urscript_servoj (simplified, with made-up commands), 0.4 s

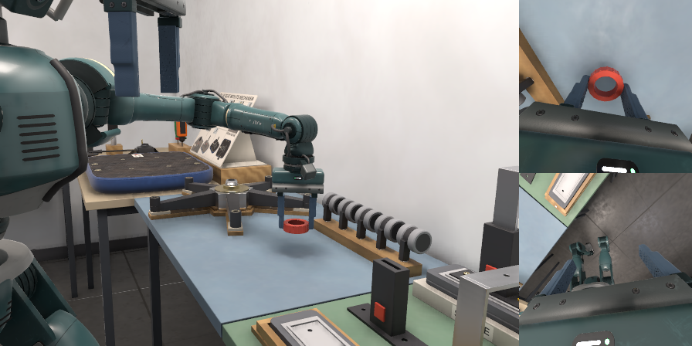R joints 151 46 -117 106 -47 99 -127, 358 -212 385, 0 0 -100, 0 -100 0, 110. L joints 80 57 -87 93 -95 86 130, 483 319 74, -1 -1 -100, -100 -8 1, 55. Torso joints 322. Base. Camera 539 -689 391, -13 97 -20, 99 14 1
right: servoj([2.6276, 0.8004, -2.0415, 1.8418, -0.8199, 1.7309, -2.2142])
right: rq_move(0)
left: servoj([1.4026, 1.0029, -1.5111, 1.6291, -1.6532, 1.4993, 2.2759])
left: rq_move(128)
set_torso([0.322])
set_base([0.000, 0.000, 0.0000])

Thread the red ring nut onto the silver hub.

left: servoj([1.4754, 1.1796, -1.4489, 1.7277, -1.5954, 1.6122, 2.3397])
left: rq_move(151)
set_base([0.000, 0.000, -0.0001])
